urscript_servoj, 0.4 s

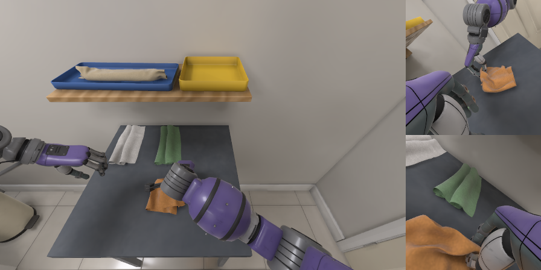R joints 51 4 -58 97 -7 -87 58, 459 72 24, 0 0 -100, 100 1 0, 0, tips 16 44 121, 21 58 125, 4 58 124, -12 55 122. L joints 35 71 -15 94 114 -69 -78, 428 341 132, 10 -13 -99, -25 96 -15, 34, tips 15 -22 124, 21 -71 126, 4 -71 125, -13 -72 121. Torso joints 435. Base. Head 0 45. Camera 166 0 561, 71 0 -70, 0 -100 0
servoj([0.8962, 0.0713, -1.0209, 1.6913, -0.1257, -1.5251, 1.0196]) # right
rq_move(255) # right
set_thumb([0.016, 0.044, 0.121]) # right
set_index([0.021, 0.058, 0.125]) # right
set_middle([0.004, 0.058, 0.124]) # right
set_ring([-0.012, 0.055, 0.122]) # right
servoj([0.6075, 1.2375, -0.2554, 1.6378, 1.9933, -1.1963, -1.3616]) # left
rq_move(166) # left
set_thumb([0.015, -0.022, 0.124]) # left
set_index([0.021, -0.071, 0.126]) # left
set_middle([0.004, -0.071, 0.125]) # left
set_ring([-0.013, -0.072, 0.121]) # left
set_torso([0.435])
set_base([0.000, 0.000, 0.0000])
set_head([-0.0008, 0.7802])

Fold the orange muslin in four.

servoj([0.9263, 0.0563, -1.0041, 1.7535, -0.0950, -1.5978, 0.9695]) # right
set_thumb([0.017, 0.055, 0.117]) # right
set_index([0.020, 0.047, 0.121]) # right
set_middle([0.005, 0.054, 0.123]) # right
set_ring([-0.012, 0.054, 0.122]) # right
set_thumb([0.015, -0.023, 0.124]) # left
